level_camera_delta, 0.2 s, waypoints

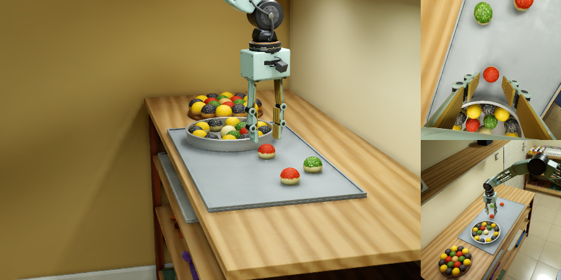R 146 544 1950, 0 100 0, -90 0 -44, 64. Base. Camera 630, -1 28 96, 100 2 0

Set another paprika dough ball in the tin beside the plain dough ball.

R500530501500500500500 B500500500
